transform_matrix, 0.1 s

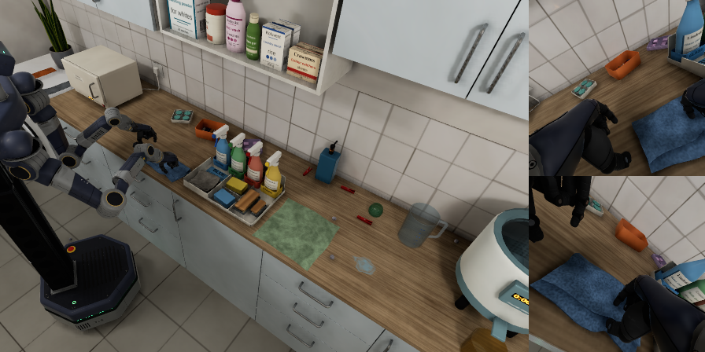R 562 -19 19, 3 1 -100, 86 50 4, 14, tips 15 26 124, 16 66 125, 6 43 74, -10 41 66, -22 39 60. L 504 134 81, 12 -18 -98, -86 -51 -1, 37, tips 15 -11 124, 15 -82 125, 7 -44 74, -10 -41 66, -21 -39 60. Base. Camera 422 -1303 1197, 34 63 -70, 91 -41 7
right matrix: -0.502 0.864 0.034 0.562 0.865 0.502 0.013 -0.019 -0.006 0.036 -0.999 0.019; gripper: 0.014; thumb: 0.015 0.026 0.124; index: 0.016 0.066 0.125; middle: 0.006 0.043 0.074; ring: -0.010 0.041 0.066; little: -0.022 0.039 0.060
left matrix: 0.493 -0.862 0.117 0.504 -0.844 -0.507 -0.177 0.134 0.212 -0.011 -0.977 0.081; gripper: 0.037; thumb: 0.015 -0.011 0.124; index: 0.015 -0.082 0.125; middle: 0.007 -0.044 0.074; ring: -0.010 -0.041 0.066; little: -0.021 -0.039 0.060
base: 0.000 0.000 0.000

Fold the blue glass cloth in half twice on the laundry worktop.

right matrix: -0.502 0.864 0.035 0.565 0.865 0.502 0.014 -0.017 -0.005 0.037 -0.999 0.018; gripper: 0.009; thumb: 0.015 0.030 0.124; index: 0.016 0.062 0.125; middle: 0.006 0.043 0.075; little: -0.021 0.039 0.060
left matrix: 0.494 -0.862 0.116 0.505 -0.844 -0.507 -0.177 0.134 0.211 -0.010 -0.977 0.081
